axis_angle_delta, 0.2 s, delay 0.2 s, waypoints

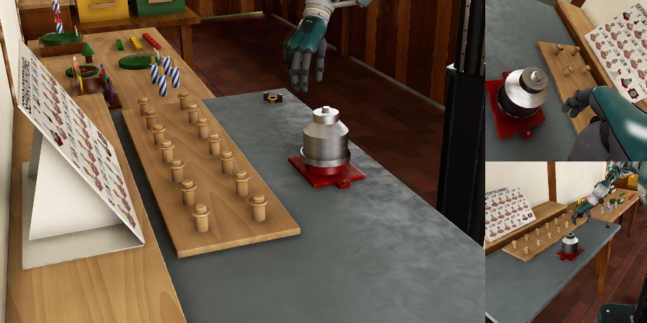R 366 -193 170, 0 0 -100, 99 17 0, 69, tips 14 4 124, 24 88 125, 7 89 125, -10 40 66, -21 40 60. Base. Camera 1467 656 615, -65 -63 -42, -68 73 -4

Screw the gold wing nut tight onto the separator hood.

position: -5.8 -8.1 -2.3; rotation: -0.07 0.03 -1.00 5.1; gripper: 6.8; thumb: 0.0 0.0 0.0; index: 0.0 0.0 0.0; middle: 0.0 0.0 0.0; ring: 0.0 0.0 -0.1; little: 0.0 0.0 0.0
base: 0.0 0.0 0.0
